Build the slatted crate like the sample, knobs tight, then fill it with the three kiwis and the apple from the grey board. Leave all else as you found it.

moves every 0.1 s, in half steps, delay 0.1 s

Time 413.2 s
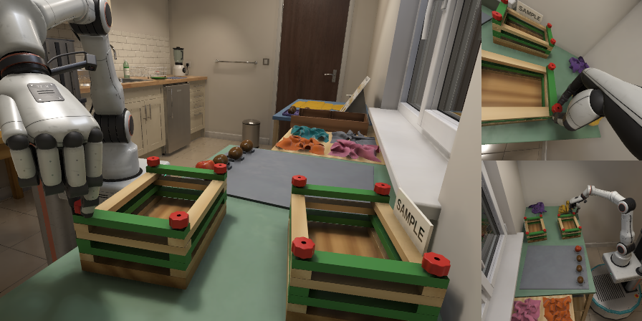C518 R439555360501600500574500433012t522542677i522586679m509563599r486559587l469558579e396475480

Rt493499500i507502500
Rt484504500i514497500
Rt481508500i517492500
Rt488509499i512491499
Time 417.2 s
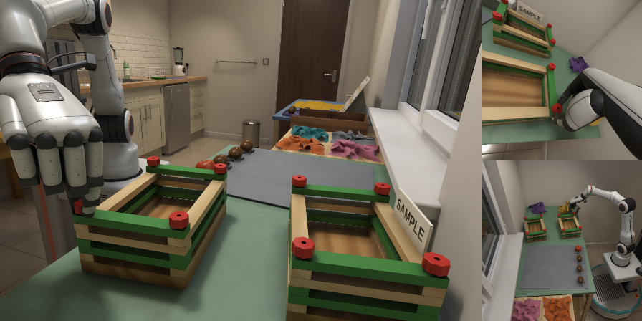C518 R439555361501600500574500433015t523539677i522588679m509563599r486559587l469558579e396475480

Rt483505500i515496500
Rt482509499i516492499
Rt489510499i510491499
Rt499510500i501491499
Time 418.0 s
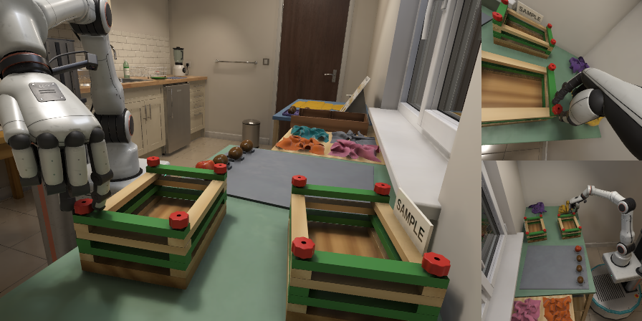C518 R439555361501600501574500433000t505550677i539579679m509563599r486559587l469558579e397475480

Rt512505499i494492496
Rt513506498i493492496
R500500503t513507498i492492496
Rt514508497i492491496
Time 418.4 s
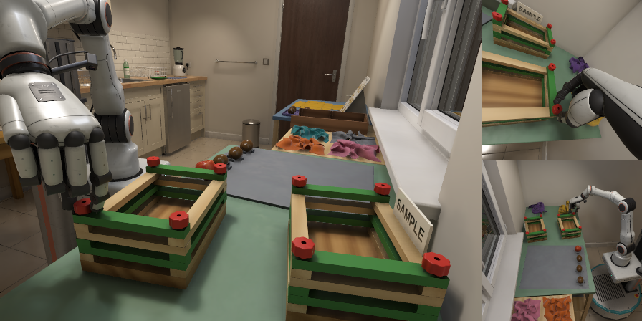C518 R439555361501600500574500433005t509547677i534582679m509563599r486559587l469558579e396475480

Rt513510497i493490496
Rt512511497i495489497
Rt510512497
Rt506499500i498502500
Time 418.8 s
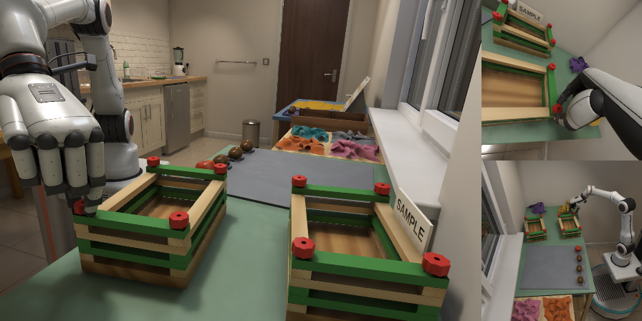C518 R439555361501600500574500433010t518542677i524585679m509563599r486559587l469558579e396475480

Rt504496500i498505500
Rt502496499i499505499
Rt494498500i505503500
Rt485502500i513498500
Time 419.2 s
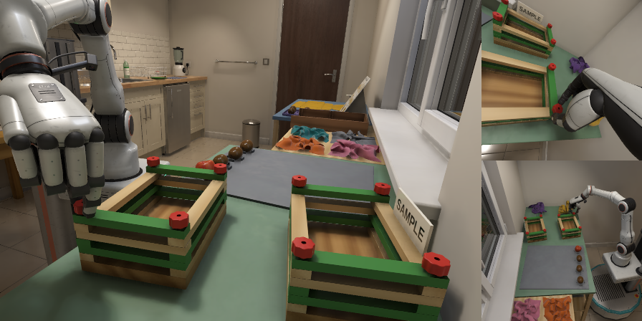C518 R439555361501600501574500433016t523539677i522588679m509563599r486559587l469558579e396475480

Rt481507500i517493500
Rt486510500i513491500
Rt496510499i505491499
Rt505511499i497490498
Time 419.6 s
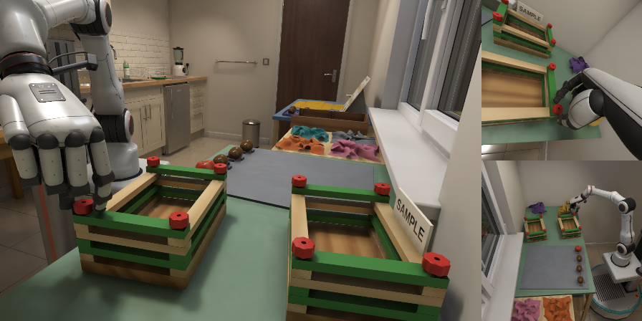C518 R439555361501600501574500433008t504544677i539583679m509563599r486559587l469558579e397475480

Rt509511499i494488497
Rt510506500i495492498
Ri495493498
Rt510505499i494493497
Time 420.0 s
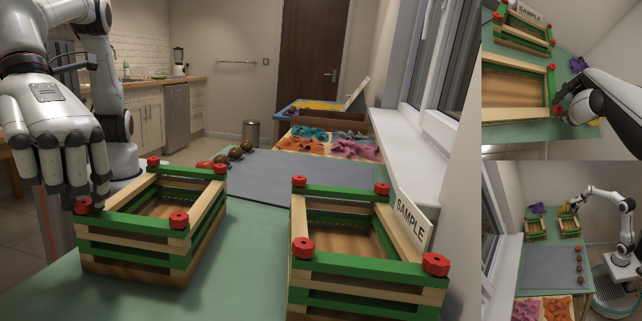C518 R439555361501600500574500433000t506550677i538578679m509563599r486559587l469558579e397475480

Rt512505499i493493497
Rt514505498i493493496
Rt515506498i492493496
Rt516508498i492492496
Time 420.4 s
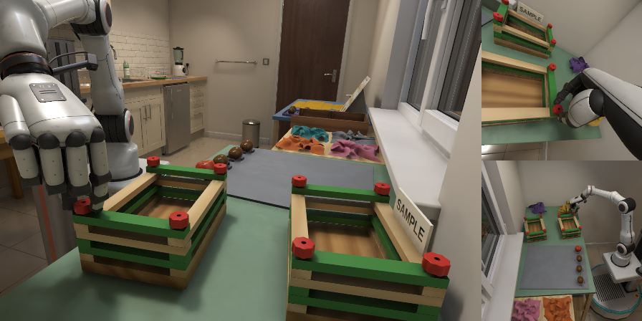C518 R440555361501600501574500433004t508547677i533581679m509563599r486559587l469558579e397475480

Rt516509498i493491497
Rt515511498i496490497
Rt511510498i499490497
Rt509504499i500496498
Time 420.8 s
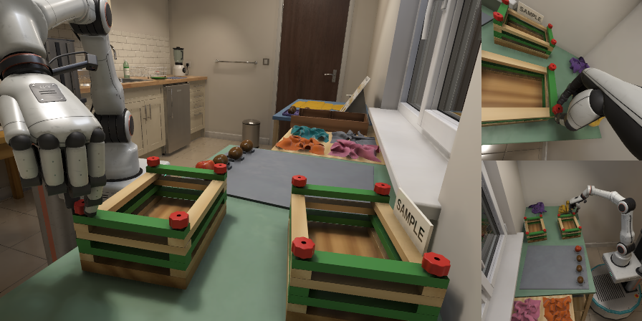C518 R439555361501600500574500433010t515543677i523585679m509563599r486559587l469558579e396475480

Rt506496500i499504500
R504498505500500500500t506495500i499506500
R504498505
Rt500498500
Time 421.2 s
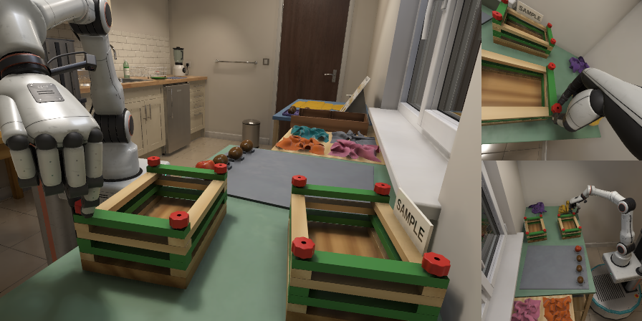C518 R439555361501600500574500433015t523539677i522587678m509563599r486559587l469558579e396475480

hold
Ri501500500
Rt500501500i500501500m500500501
Rt498503500i499503500m499500503r500500503l501498503
Rl501498504
R500496503m499500503r500500503l501498504
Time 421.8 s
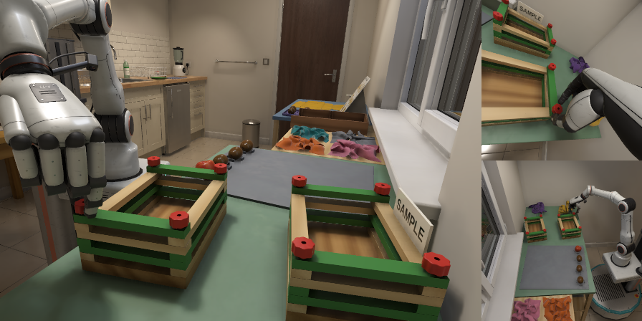C518 R439555361500600500574500433018t523538677i522591678m509563600r486559588l469557580e397475480

R500478503t499497499i500505499m500500502r500500503l500500502
R498458501t500496499m500499502r500499502l501500502
R498454501i500504500m500499502r500499502
R501464502
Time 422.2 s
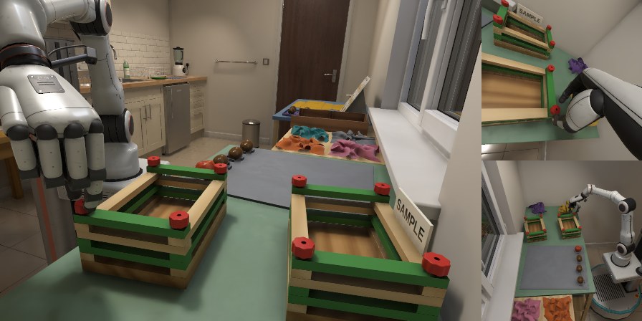C518 R439551361501600500574500433021t521537676i522595678m509563603r486558592l469556584e396474481

R501480502m500499501r500499501
hold
R500498503
hold
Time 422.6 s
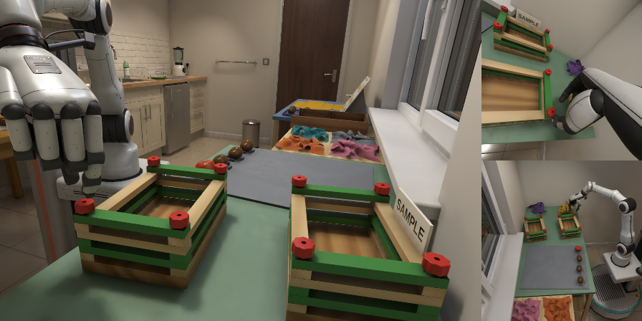C518 R439546361501600500574500433023t521535676i522597678m509562605r486557594l470556585e396474481

hold
Rt500496502i500507502m500500505
Rt500482503i502522503m499500524
Rt500465502i506536501m497527556
Rt501460498i506539497m498569564
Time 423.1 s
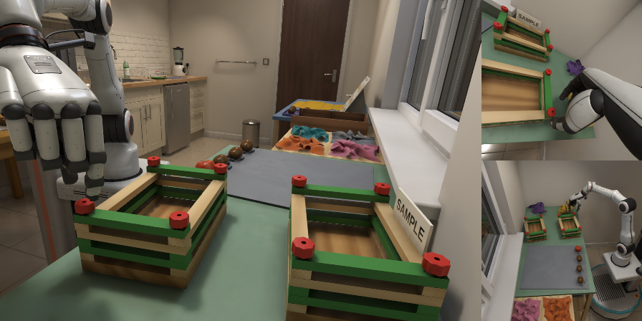C518 R439546361501600500574500433042t521524679i523613681m508561622r486557594l470556585e396474481

Rt500468496i508528496m501582543
Rt500482496i507515497m503558514
Rt500493498m502525500
hold
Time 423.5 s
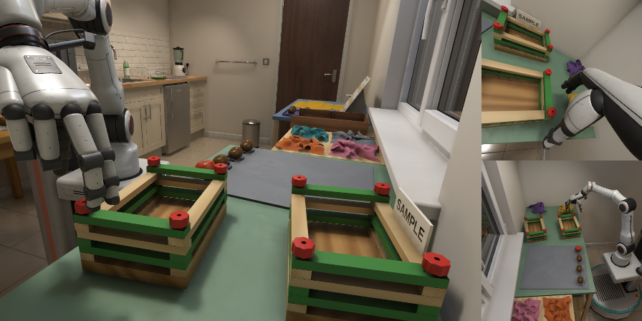C518 R439546361501600500574500433136t521485675i533648677m509645679r486557594l470556585e396474481

hold
Rm500501500
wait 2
R503498519500486500500t500509501i500494501m500496500
R507498536498472501500t500514501i500489501m500491500
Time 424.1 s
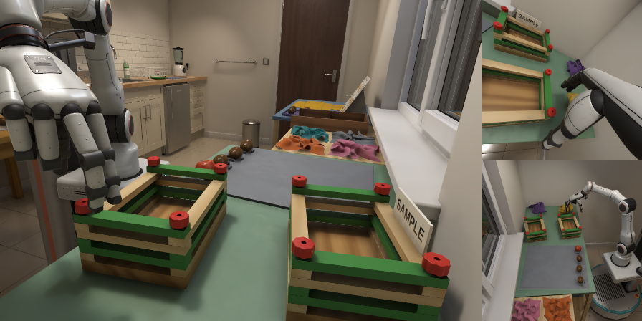C518 R439546361500600500575500434136t521485675i534649677m509649678r486557594l470556585e396474481

R510498545498466501500t500516501i500487501m500488500
R509498547500464500500t500513500i500489500m500488500
R509498547502462499500t500514500i500489500m500488500
R511498549503462500500t500515500i500489500m500488500
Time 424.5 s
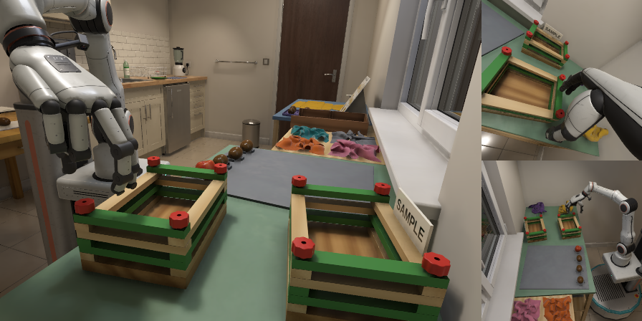C518 R441546370500600499589500455108t522504676i534632678m509634678r486557594l470556585e396473483

R512498548503462500500t500515500i500489500m500488500
R511498546503462500500t500512500i500489500m500488500
R509498547503464500500t500509500i500489500m500488500
R509500547503464500500t500508500i500489500m500488500
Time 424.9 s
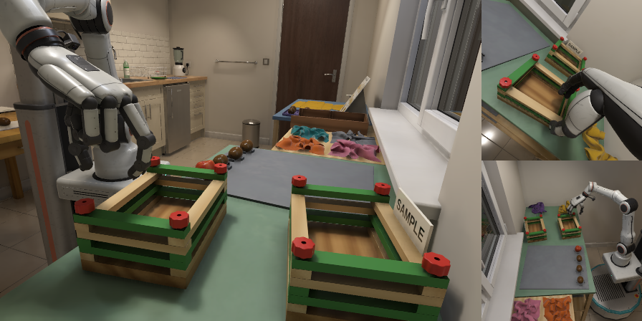C518 R443546380500600498598500483075t522522676i534618678m509619678r486557594l470556585e396473484

R509498547503462500500t500508500i500488500m500488500
R509498547503462500500t500508500i500488500m500488500
R512498548503462500500t500508500i500487500m500488500
R511500546504462502500t500508500i500494500m500490500
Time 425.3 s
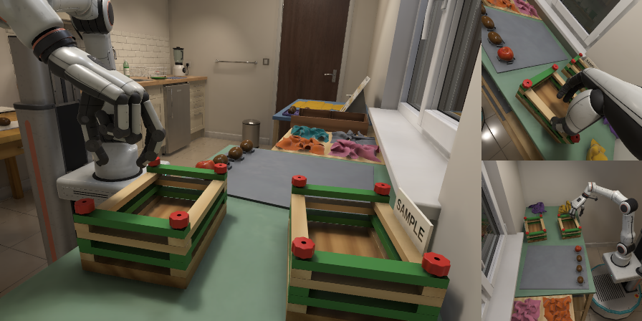C518 R445545390500600498599500511050t522531677i534602678m509603678r486557594l470556585e396473484

R509498547504462502500t500502500i500494500m500495500
R509498547503462500500t500502500m500497500
R512498548503462500500
R512500548504462502500t500505499i500497499m500497499r500500498l500500498
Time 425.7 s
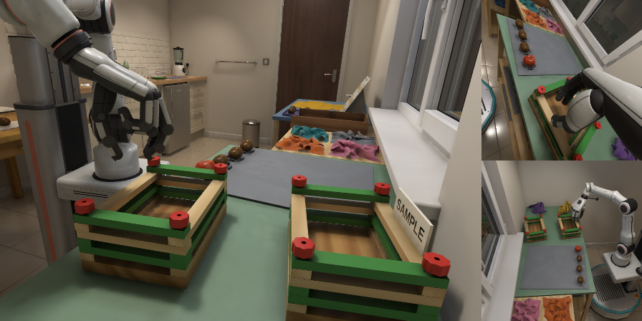C518 R448545400501600498592500539038t522536677i534595678m509595678r486557594l470556585e397473484

R509500547504464502500t499500500i500500499m500499500r500501500l500499500
R509500547503464500500t500501500i500501500r500500501
R509500547503462500500m500501500r500500501l500500501
R511504546504464502500
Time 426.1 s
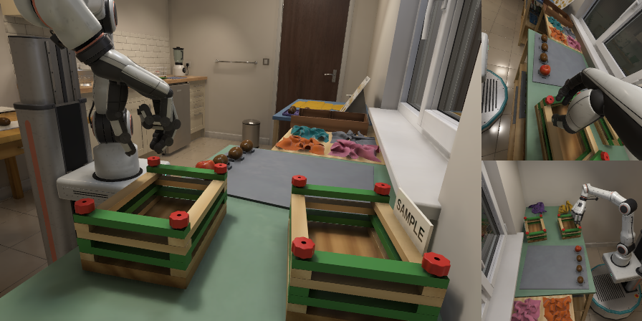C518 R450546410501600498578500563035t521538676i534595678m509594678r486557594l470555585e399473485

R510510536504476502500
R505514524503490500500
R502510514503496500500
hold
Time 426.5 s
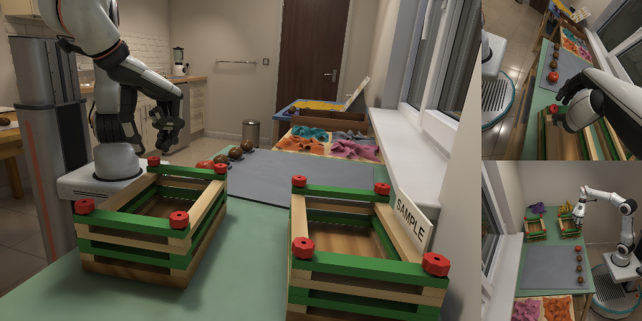C518 R451548417501600499568500574035t521538676i534595678m509595677r486557594l469555585e400473487

hold
hold
hold
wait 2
R500512503
